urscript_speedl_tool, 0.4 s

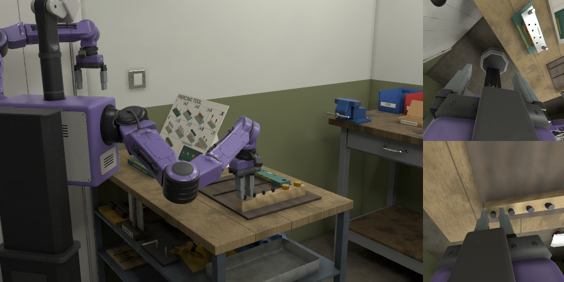R 101 556 1421, 0 100 0, 83 0 55, 26. L -474 260 1834, 0 100 0, 97 0 -23, 94. Base. Camera 621, 0 26 97, 100 1 0

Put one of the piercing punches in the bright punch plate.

speedl(in_tool([0.000, 0.000, 0.000, -0.01, -0.01, 0.00]), a=5) # right
rq_move(185) # right
speedl(in_tool([0.000, 0.000, 0.000, 0.00, 0.00, 0.00]), a=5) # left
rq_move(0) # left
set_base([0.000, 0.000, 0.000])
